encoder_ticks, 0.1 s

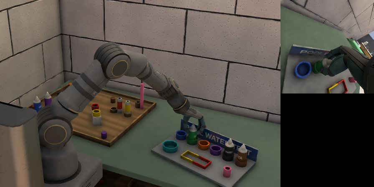R joints 49 38 23 95 -70 31 83, 499 -312 924, 1 0 -100, 48 -88 1, 25, tips 13 20 104, 20 57 105, 5 58 105. Torso joints 577. Base. Camera -744 -634 1692, 82 36 -44, 41 -91 2
2601,2481,2305,3133,1254,2400,2998,25,13,20,104,20,57,105,5,58,105,577,0,0,2048

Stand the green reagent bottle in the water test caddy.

2606,2479,2308,3136,1254,2393,2987,26,13,19,104,20,58,105,5,58,105,577,0,0,2048
